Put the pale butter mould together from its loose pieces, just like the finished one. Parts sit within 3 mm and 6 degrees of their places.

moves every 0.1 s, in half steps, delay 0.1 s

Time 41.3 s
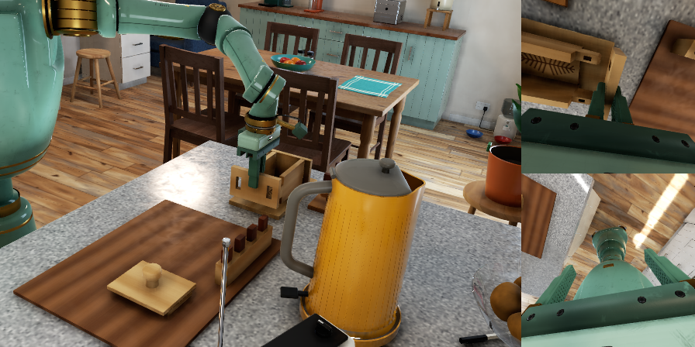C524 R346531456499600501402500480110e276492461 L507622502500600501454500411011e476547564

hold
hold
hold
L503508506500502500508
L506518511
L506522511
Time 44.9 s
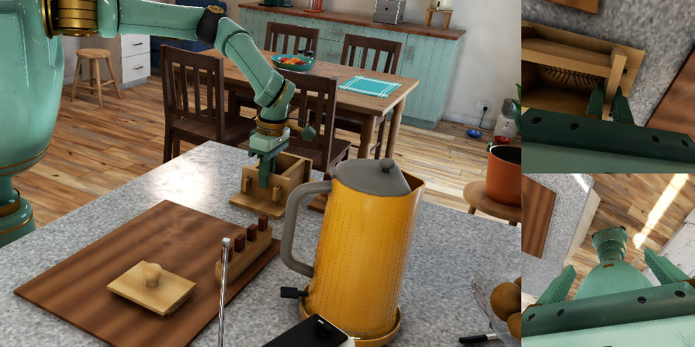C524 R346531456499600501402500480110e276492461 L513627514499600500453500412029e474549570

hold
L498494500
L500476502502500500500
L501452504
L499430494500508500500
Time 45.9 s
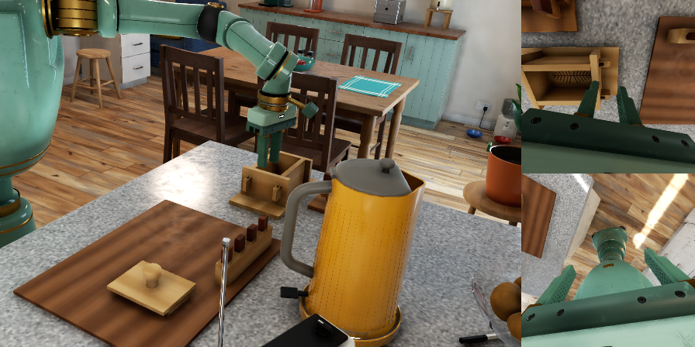C524 R346531456499600501402500480110e276492461 L513610504500600501428500430031e476546565

L493498408500584500500
L493498408498586500500
L495498407498586500500e502482410
L496498409500582500503e493484408
L495502418500576498500e491492414
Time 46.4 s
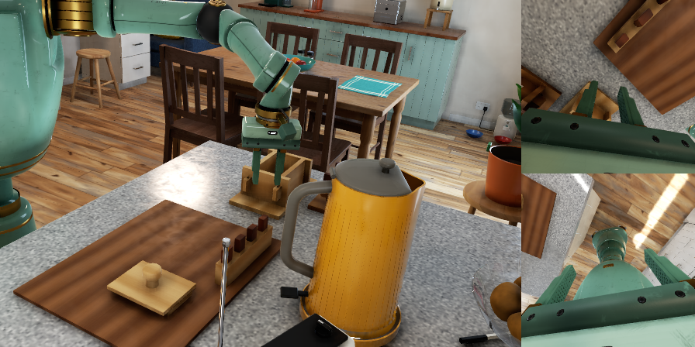C524 R346531456499600501402500480110e276492461 L511610480500600501400500501033e478542542

L493514430500566498500
L498528456498542498500
L500536480498520500500
L501526496
L500510500498502498500
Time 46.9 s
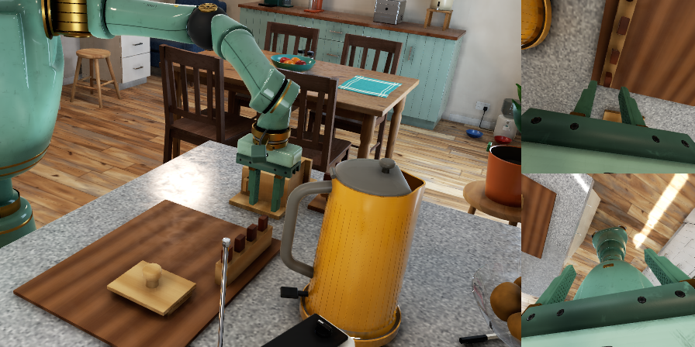C524 R346531456499600501402500480110e276492461 L511615465500600501412500547036e476543525

hold
hold
L500516500500498500500
L498534498
L498542498498498500500
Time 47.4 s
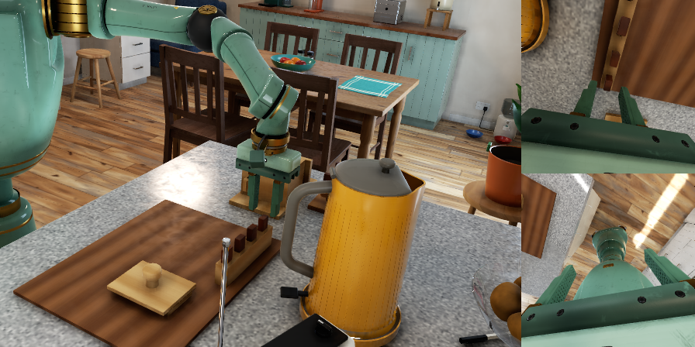C524 R346531456499600501402500480110e276492461 L511619464501600501412500547036e475545524

L498534500
L498520502
hold
hold
L500498500500500500464
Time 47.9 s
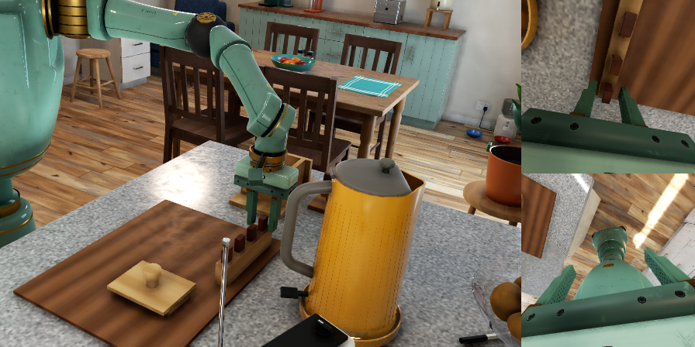C524 R346531456499600501402500480110e276492461 L510625464501600500412501547036e475547523

hold
hold
hold
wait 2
L500476500
L500452500
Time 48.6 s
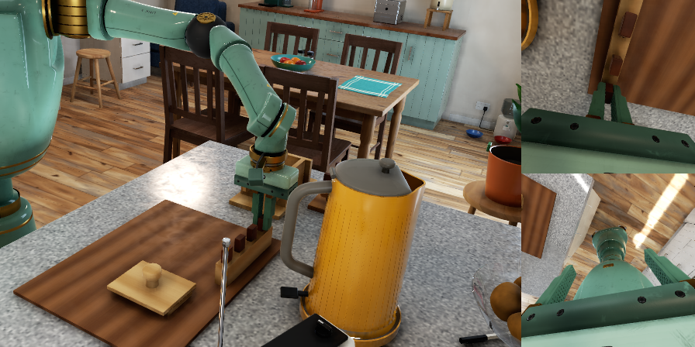C524 R346531456499600501402500480110e276492461 L510625464501600500412501547011e475547523

L498430502
L499418504
L503414516e507470525
L506420535502500500500e508470543
L514446569
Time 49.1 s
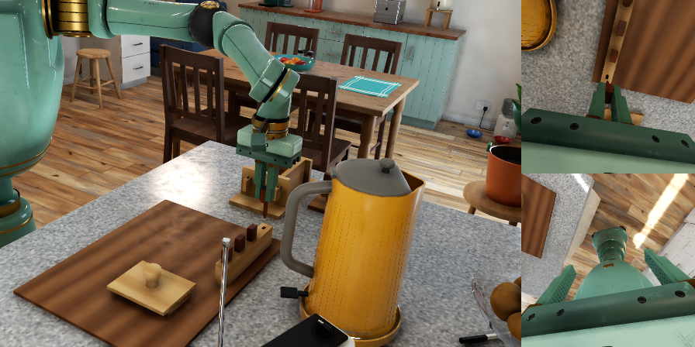C524 R346531456499600501402500480110e276492461 L511607465501600499412501547011e477541528

L519476596
L525494613502500502500
L525502615
L522510608
L517516592
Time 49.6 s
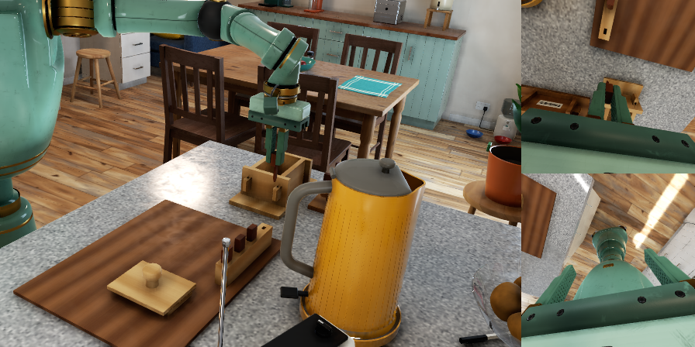C524 R346531456499600501402500480110e276492461 L516601489501600500412501547011e478542551

L511530563502498502500
L506536533
L504526511
hold
hold
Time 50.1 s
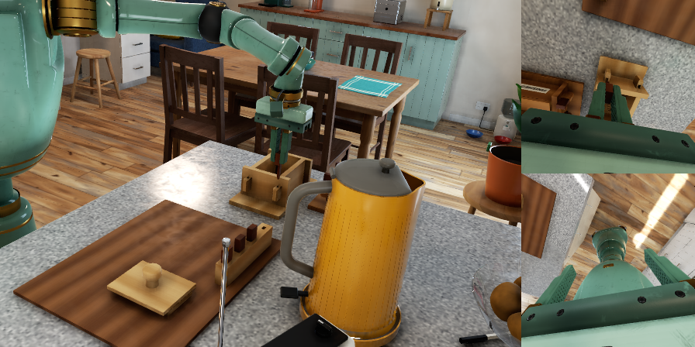C524 R346531456499600501402500480110e275492461 L518607503500600501411499546011e477545561

L498498500
L498500500
L501510504
L502520510498500498500
L502522510
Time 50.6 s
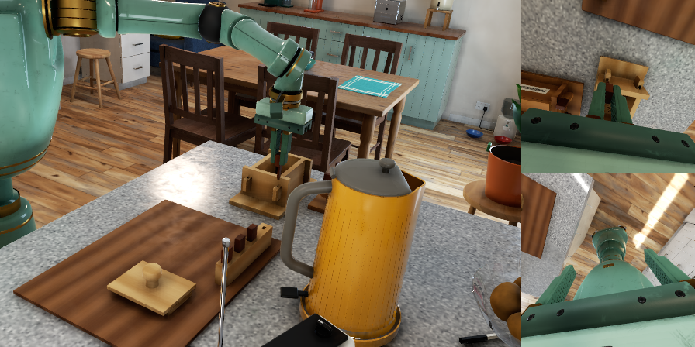C524 R346531456499600501402500480110e276492461 L518609504500600501411500546011e477546562

L499520504
L500518502
L500516500
hold
hold
